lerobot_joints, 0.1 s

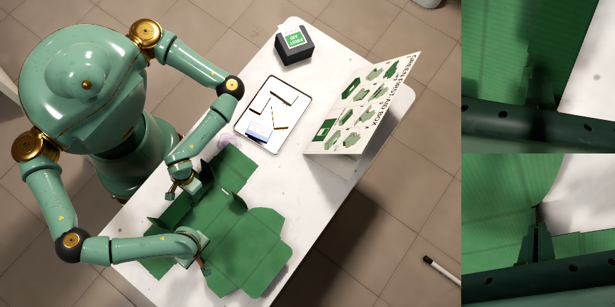R joints 115 26 -108 75 -111 87 -156, 662 -178 804, 13 -2 -99, -3 -100 2, 3. L joints 98 14 -93 104 91 -93 29, 514 -38 771, 27 -17 -95, -96 1 -28, 0. Torso joints 162. Base. Camera 794 -152 2093, -19 23 -95, 78 62 -1
{"right_j1.pos": 115.4, "right_j2.pos": 26.5, "right_j3.pos": -108.5, "right_j4.pos": 74.9, "right_j5.pos": -111.3, "right_j6.pos": 87.2, "right_j7.pos": -156.4, "right_grip.pos": 3, "left_j1.pos": 98.1, "left_j2.pos": 13.7, "left_j3.pos": -92.6, "left_j4.pos": 104.2, "left_j5.pos": 91.4, "left_j6.pos": -93.1, "left_j7.pos": 28.8, "left_grip.pos": 0, "t1.pos": 161.9, "forward.pos": 0.0, "left.pos": 0.0, "turn_left.pos": 0.0}

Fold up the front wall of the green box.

{"right_j1.pos": 117.4, "right_j2.pos": 30.8, "right_j3.pos": -108.4, "right_j4.pos": 85.8, "right_j5.pos": -114.1, "right_j6.pos": 86.0, "right_j7.pos": -149.2, "right_grip.pos": 5, "left_j1.pos": 97.3, "left_j2.pos": 13.7, "left_j3.pos": -92.8, "left_j4.pos": 103.6, "left_j5.pos": 90.8, "left_j6.pos": -92.5, "left_j7.pos": 28.2, "left_grip.pos": 0, "t1.pos": 161.6, "forward.pos": 0.0, "left.pos": 0.0, "turn_left.pos": 0.0}
